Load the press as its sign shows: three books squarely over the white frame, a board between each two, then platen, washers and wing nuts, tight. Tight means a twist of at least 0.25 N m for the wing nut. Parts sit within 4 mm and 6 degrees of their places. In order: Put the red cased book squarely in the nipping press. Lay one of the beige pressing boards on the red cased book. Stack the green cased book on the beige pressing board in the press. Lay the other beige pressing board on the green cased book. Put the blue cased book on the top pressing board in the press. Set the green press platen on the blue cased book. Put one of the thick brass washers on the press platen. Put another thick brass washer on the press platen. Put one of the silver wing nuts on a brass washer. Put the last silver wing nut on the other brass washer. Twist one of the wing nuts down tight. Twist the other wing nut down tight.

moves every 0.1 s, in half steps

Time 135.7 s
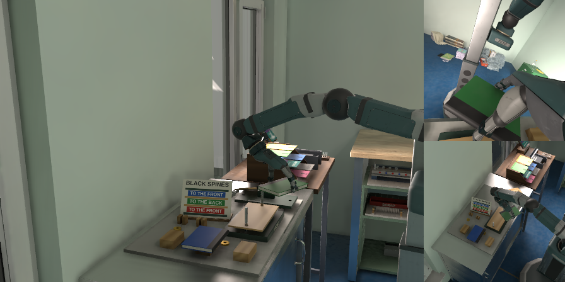C513 R561625621526596511562492422096t514489623i521604625m504604626e598550588

hold
hold
hold
B500500503
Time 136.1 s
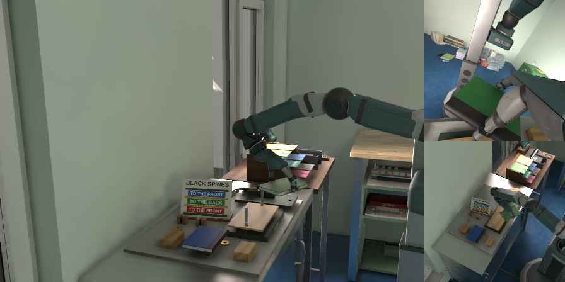C513 R561625621526596511562492422096t514489623i521604625m504604626e598550588

B501500511
B501500523
B502500535
R498498496 B502500546
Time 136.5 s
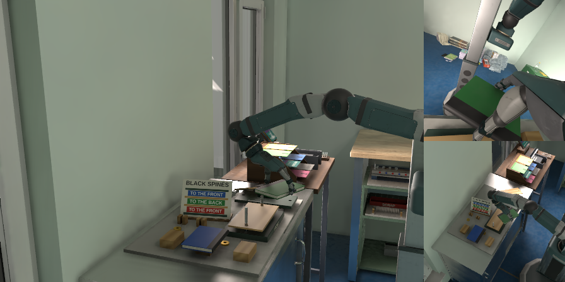C513 R557625612525596513568492427096t514489623i521604625m504604626e596550584

B503500557
B504500566
R499500498 B504500573
B504500577
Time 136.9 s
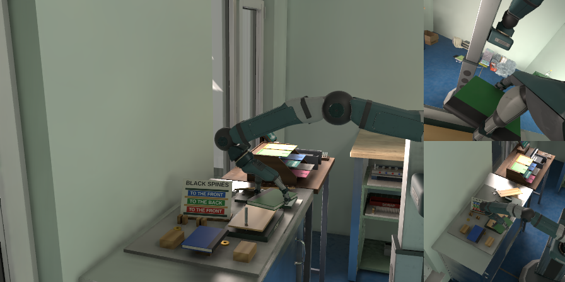C513 R547625587522596518580492441096t514489623i521604625m504604626e592550568

R500498498 B504500581
B505500582
B505500582
Rt502536504i498481504 B504500579
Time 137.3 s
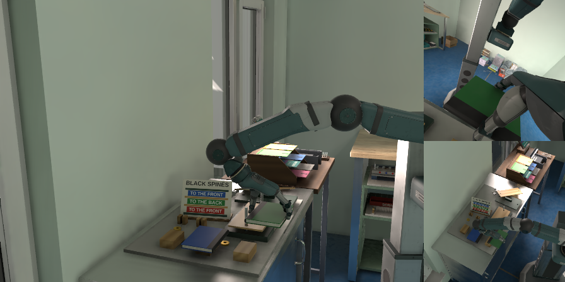C513 R543624554517596522592492462096t514489623i521604625m504604626e591550546

B503500575
B503500568
B503500561
B503500551
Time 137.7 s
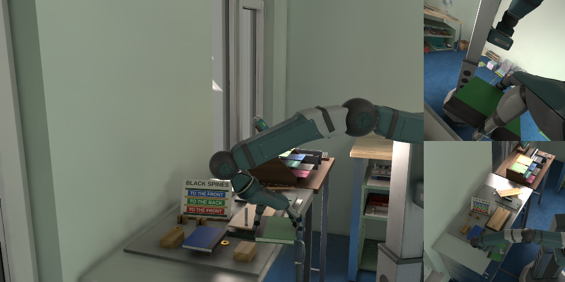C513 R545624528513596525598492480096t515489623i520604625m504603626e594550529

R500500502 B502500540
R501500504 B502500528
B501500516
R499498504 B498500504
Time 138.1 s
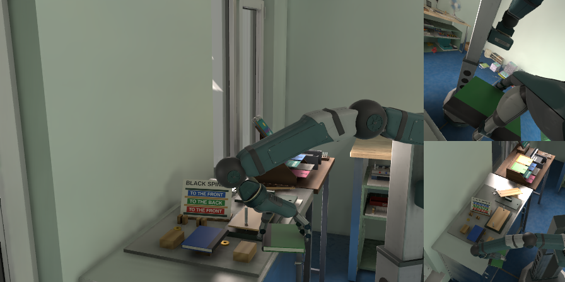C513 R547625519511596526599492487096t515489623i520603625m504603626e596550521

B490500493
B478501482
B465501473
R499498510 B454501466
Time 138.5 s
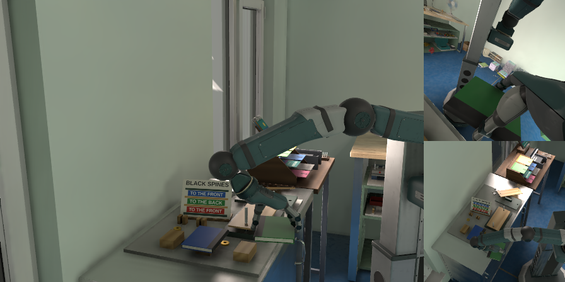C513 R543625536512596525598492481096t515489623i520603625m504603626e593550532

B446502460
B439503452
B434503448
B432503448
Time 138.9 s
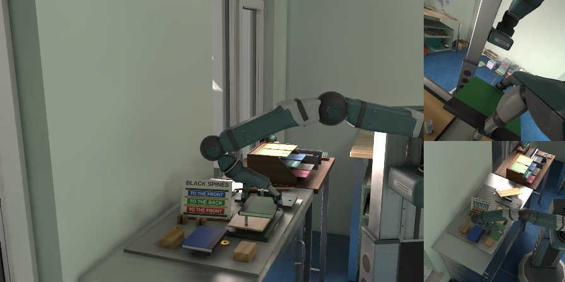C513 R537625580516596523594492467096t515489623i520603625m504603626e587550567

Rt501536504i499483504 B432503447
B435503449
B440503453
B448502459
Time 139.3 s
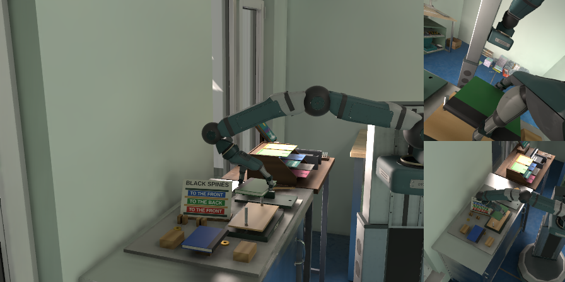C513 R538625626519596520588492454096t515489623i521604625m504604626e585550606

B458502467
B469501476
B481501486
R499498492
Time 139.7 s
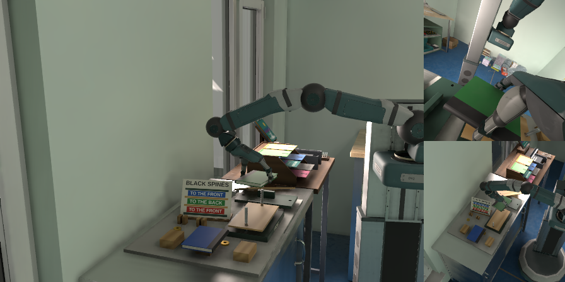C513 R541625645520596519586492449096t515489623i521604625m505604626e587550626

hold
hold
hold
hold
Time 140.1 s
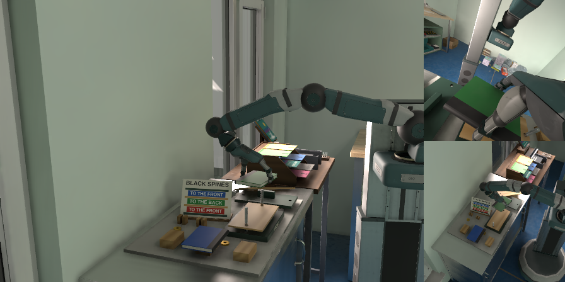C513 R540624644520596519586492449096t515489623i521604625m504604626e587550626

hold
hold
hold
hold
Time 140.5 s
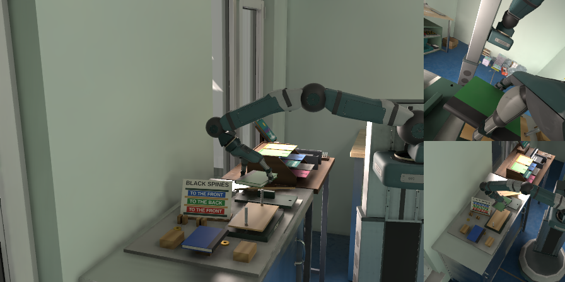C513 R540624644520596519586492449096t515489623i521604625m504604626e587550626

hold
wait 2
R499498484500496500500
R495496466500492500500
R492496444500488500500
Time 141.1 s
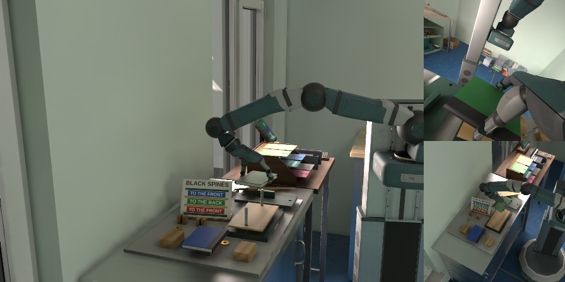C513 R540624641520596520587492451096t515489623i521604625m504604626e586549624

R489498431500486500500
R486508421500484500500
R486524423500484500500
R492544446500488500500t500536504i499483504m501483501
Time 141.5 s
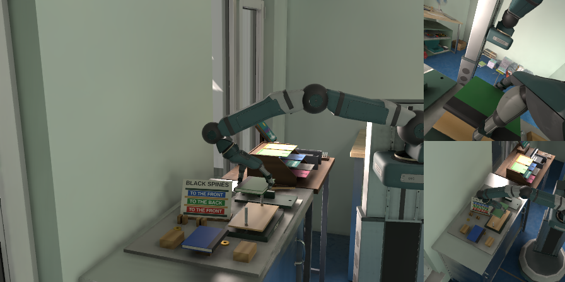C513 R537626625517596522592492461096t515489623i521604625m504604626e585550615

R496556474
R500550494498498500500
R500536500
R500518500
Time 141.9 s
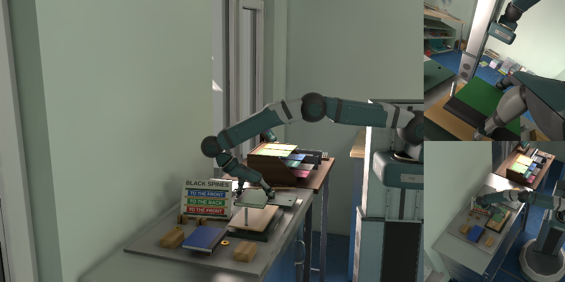C513 R537636622517596523593492464096t514489623i521604625m504604626e583556613

hold
hold
hold
hold
R500512502
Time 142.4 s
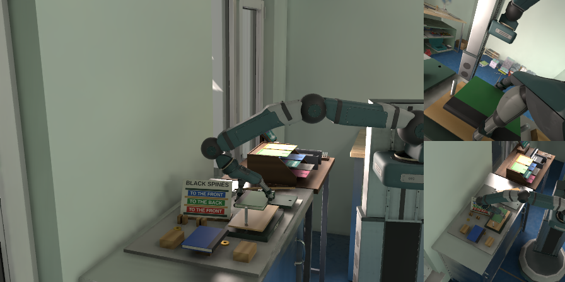C513 R537637622517596523593492464096t514489623i521604625m504604626e583557613

R500528502500502500500
R500540502
R498542500502502500500
R500536500
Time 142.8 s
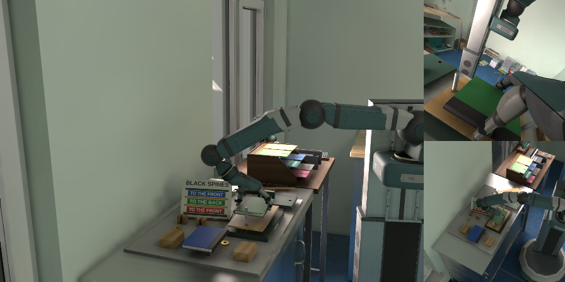C513 R537644622517596523593492463096t514489623i521604625m504604626e582563613

R500526500500500500500
R500518500
R500514500
R500508500
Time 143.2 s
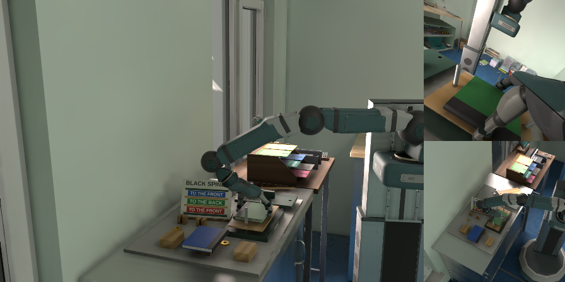C513 R537649622517596523593492463096t514489623i521604625m504604626e582567613

hold
hold
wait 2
Rt501518504i499492503m500491501
Rt499500500i500501500m500499500
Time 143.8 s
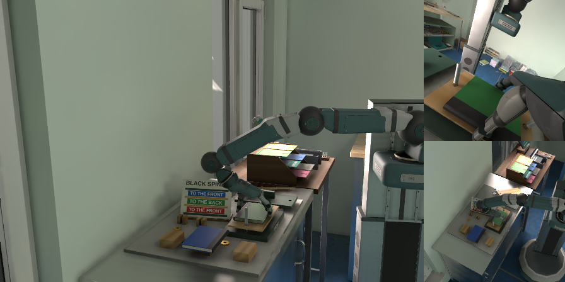C513 R537650622517596523593492463096t515488623i521604625m504604626e582567613

Rt500498499i500502499m500502499
Rt500496498i500505498m500505498
Rt501495496i500509495m500508496
Rt501494496i500511494
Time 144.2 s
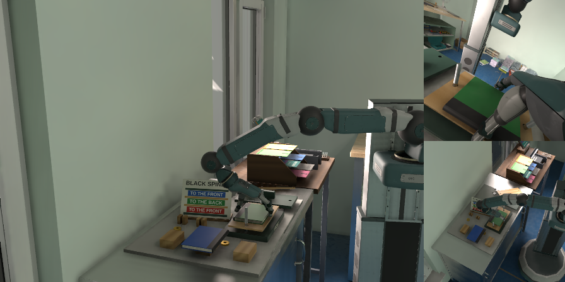C513 R537649622517596523593492463096t515482620i520607624m504610623e582567613

Rt501497498i501509495
Rt501500500i501506497
Rt500501501i501504498
hold
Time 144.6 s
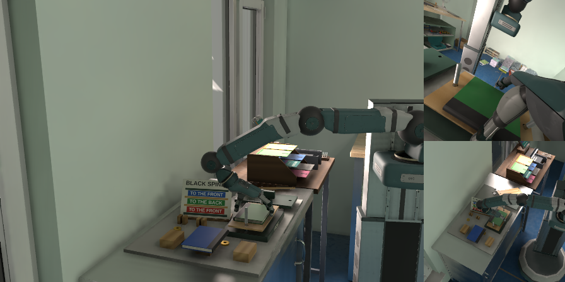C513 R537649622517596523593492463096t516482620i521610622m504613622e582567613

hold
hold
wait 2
R500490500
R500472500500500498500
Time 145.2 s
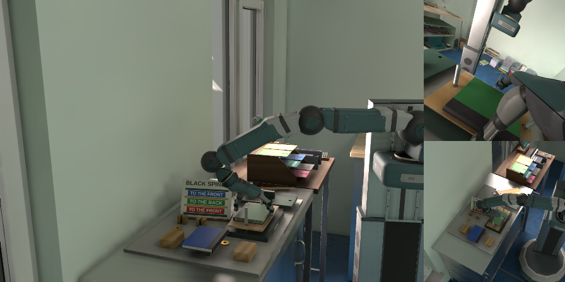C513 R537648622517596523593492463096t515481619i521610622m504613622e582567613

R500448500
R500430500
R502430500
R502444500
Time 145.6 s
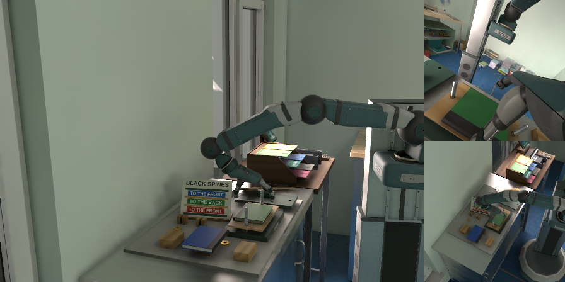C513 R537635622518596523593492463096t515481619i521610622m504613622e583558613

R500464500
hold
hold
hold
hold
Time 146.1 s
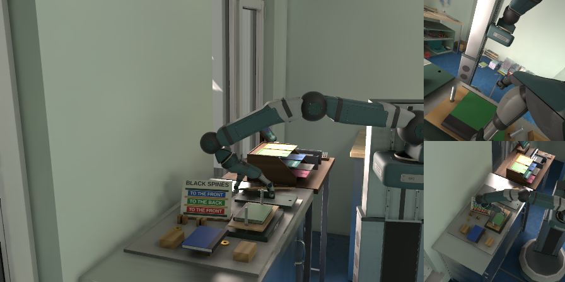C513 R537632622518596523592491463096t515481619i521610622m504613622e583555613

hold
R500496502504504502500t500495497i500508494m500507495
R500494504510510505500t499494496
R500490506517518507500t498495497m500506496
R501490508521522508500t500497498
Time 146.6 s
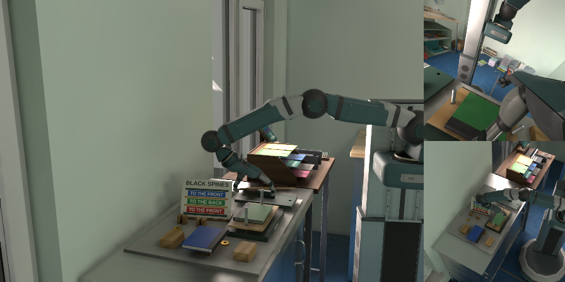C513 R537631623517594528590497456096t515476616i521617617m504619617e584553613

R499486510523526510500
R499488510523528512500
R499486510523530512500
R499486512523530510500
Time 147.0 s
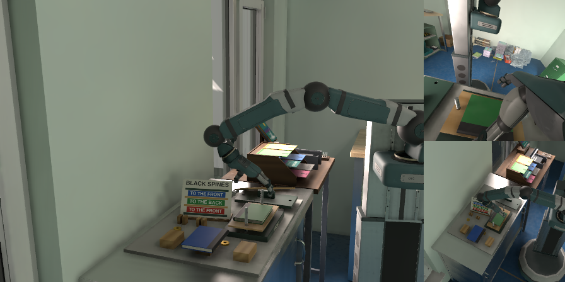C513 R536628626517590540579512440096t515475616i521618616m504619617e586547614

R499486512521530510500
R499488512521530510500
R499486512521532512500
R499486512519532513500
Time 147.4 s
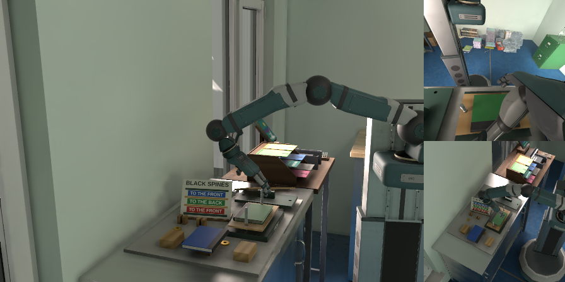C513 R536625628520585549563528427096t515475616i521618616m504619617e588542615

R499486512519532511500
R497488512519532511500
R497488512517534511500
R497488512517534511500
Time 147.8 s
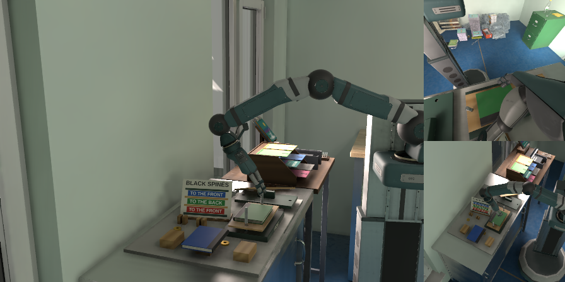C513 R536623631526580555542542419096t515475616i521618616m504619617e590537616

R499486512515534511500
R499488512515534511500
R497486512515534511500
R497488512513534509500
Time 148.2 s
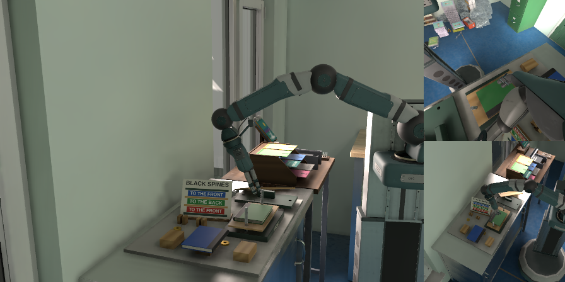C513 R536620633533576556518554417096t515475616i521618616m504619617e592533618

R497486514513534509500
R497486514513536511500
R499486514513536511500
R499486512511536511500
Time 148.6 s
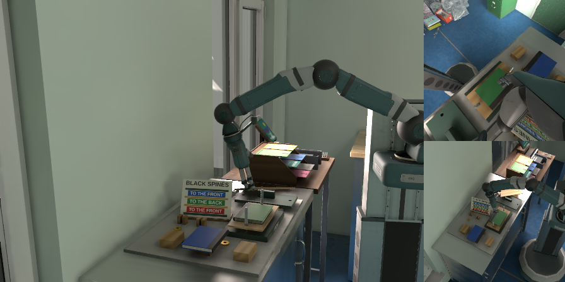C513 R535617636542573553493561421096t515475616i521618616m504619617e594530619

R497486514511536511500
R497488514511536511500
R497486514509536509500
R499486514509536509500
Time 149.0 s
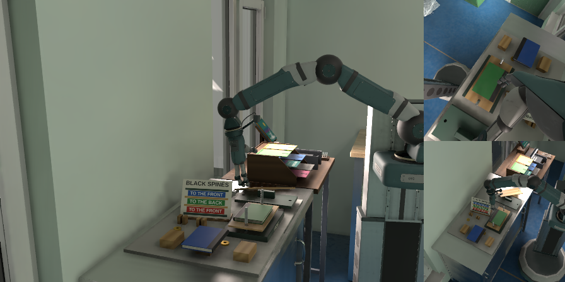C513 R535614639550573547469566431096t515475616i521618616m504619617e597526621

R497486514509536511500
R499486514507536512500
R499486514507536510500
R497486514507536510500
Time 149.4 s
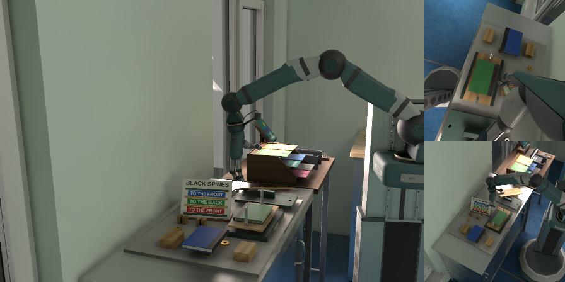C513 R535611641556574537448566446096t515475616i521618616m504619617e600522623

R497488514507536512500
R499486516505536512500
R501486516505538512500
R499484514505538512500
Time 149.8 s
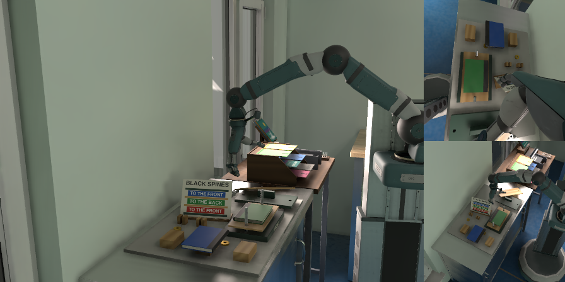C513 R535609644558578525431563465096t515475616i521618616m504619617e603518624

R499486514503538512500
R499486516503536512500
R501486516503536510500
R501484514501536512500
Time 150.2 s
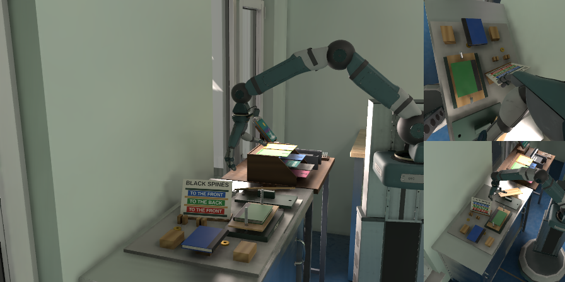C513 R535606647556582511419557487096t515475616i521618616m504619617e607514625

R501486514501538512500
R501486516501538512500
R501486516501536512500
R501486514499536512500
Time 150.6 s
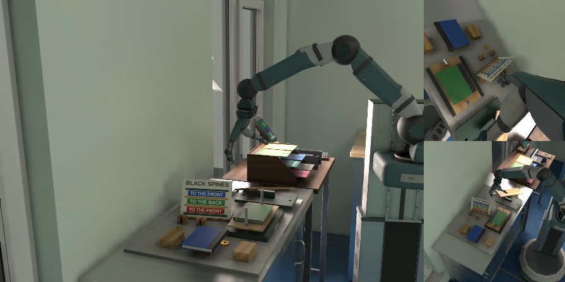C513 R534603649550586497414550510096t515475616i521618616m504619617e612510626

R501486514499536512500
R501486516499538514500
R501486516499536514500
R503486514497536514500
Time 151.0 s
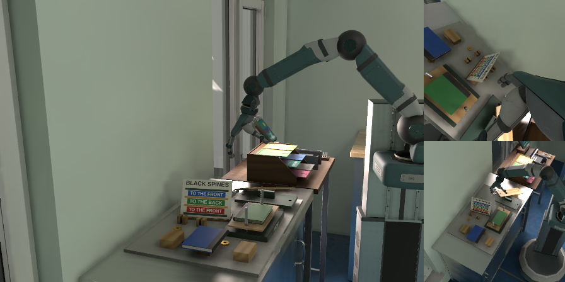C513 R534601652539591485415542532096t515475616i521618616m504619617e616507626

R503490514497536514500
R503498516497536514500
R503522516495536514500
R503546514495534514500
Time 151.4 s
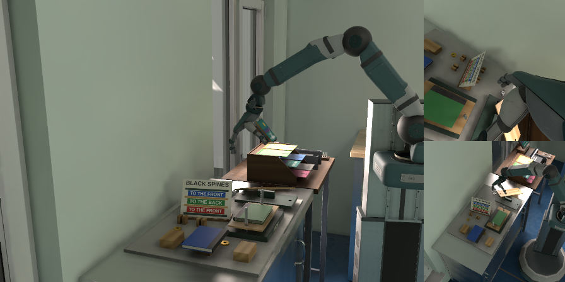C513 R534601654525593474422535552096t515475616i521618616m504619617e620504627

R503578510497526510500
R503600508496516506500
R500608504498508504500
R500598502
